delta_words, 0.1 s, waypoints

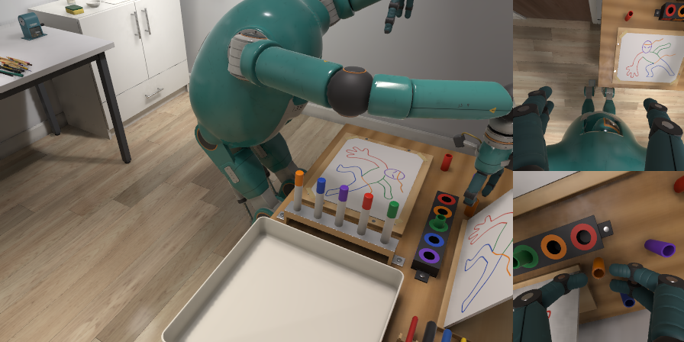R 475 574 654, 0 100 0, 71 0 70, 27, tips 0 -23 129, 12 21 131, -12 22 131. L 353 297 1028, 0 100 0, -51 0 -86, 126, tips 0 75 145, 12 -74 147, -12 -74 147. Base. Camera 1424, -1 60 80, 100 1 0

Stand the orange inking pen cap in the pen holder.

R right 2 down 16 away 2 tipaway 0 close 11t500507500i500495500m500495500 L tipaway 0 B500500500
